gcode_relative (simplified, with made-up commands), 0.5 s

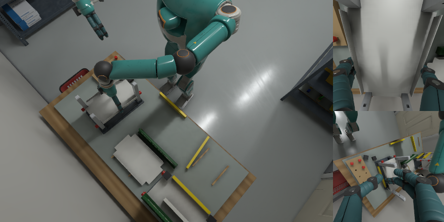R 469 -90 316, 4 60 -80, 28 76 59, 23, tips 0 -21 145, 12 20 147, -12 20 147. L 614 66 116, 12 0 -99, 8 100 1, 126, tips 0 77 144, 12 -77 144, -12 -77 145. Base. Camera 736 526 1092, -25 -23 -94, -70 72 1

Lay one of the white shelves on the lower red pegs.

T1 G91 G1 X0.0 Y0.0 Z0.0 A0.0 B0.0 C0.0 S23.4
T2 G91 G1 X-0.2 Y-0.3 Z-1.7 A0.0 B0.0 C0.0 S121.7
T2 M100 (index) 0.0 -0.9 -0.7
